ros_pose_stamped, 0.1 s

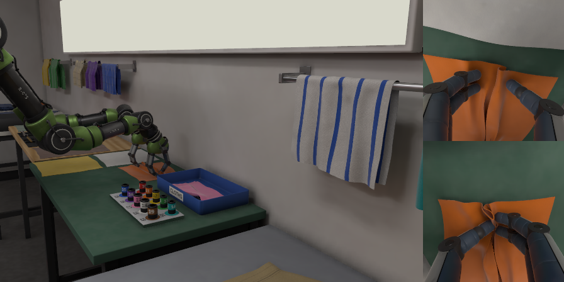R 674 -91 15, 0 0 -100, -100 1 0, 0, tips 0 -7 143, 12 10 144, -12 9 145. L 681 93 18, 0 0 -100, 100 1 0, 38, tips 0 28 145, 12 -27 146, -12 -27 146. Base. Camera 23 -1509 487, 53 82 -21, 84 -54 0
right_pose: {position: {x: 0.6738, y: -0.0913, z: 0.0153}, orientation: {x: -0.705, y: 0.709, z: 0.002, w: 0.000}}
right_gripper: {position: 0.0000}
right_thumb: {thumb_x: 0.0000, thumb_y: -0.0066, thumb_z: 0.1426}
right_index: {index_x: 0.0115, index_y: 0.0099, index_z: 0.1444}
right_middle: {middle_x: -0.0115, middle_y: 0.0092, middle_z: 0.1449}
left_pose: {position: {x: 0.6808, y: 0.0931, z: 0.0176}, orientation: {x: 0.702, y: 0.712, z: -0.001, w: 0.001}}
left_gripper: {position: 0.0375}
left_thumb: {thumb_x: 0.0000, thumb_y: 0.0278, thumb_z: 0.1454}
left_index: {index_x: 0.0115, index_y: -0.0267, index_z: 0.1461}
left_middle: {middle_x: -0.0115, middle_y: -0.0269, middle_z: 0.1465}
base: {forward: 0.0000, left: 0.0000, turn_left: 0.000}

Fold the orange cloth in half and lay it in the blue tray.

right_pose: {position: {x: 0.6739, y: -0.0913, z: 0.0144}, orientation: {x: -0.705, y: 0.709, z: 0.001, w: 0.000}}
right_thumb: {thumb_x: 0.0000, thumb_y: 0.0114, thumb_z: 0.1326}
right_index: {index_x: 0.0115, index_y: -0.0040, index_z: 0.1383}
right_middle: {middle_x: -0.0115, middle_y: -0.0069, middle_z: 0.1380}
left_pose: {position: {x: 0.6811, y: 0.0938, z: 0.0157}, orientation: {x: 0.702, y: 0.712, z: -0.001, w: 0.001}}
left_gripper: {position: 0.0376}
left_thumb: {thumb_x: 0.0000, thumb_y: 0.0279, thumb_z: 0.1453}
left_index: {index_x: 0.0115, index_y: -0.0276, index_z: 0.1470}
left_middle: {middle_x: -0.0115, middle_y: -0.0266, middle_z: 0.1464}
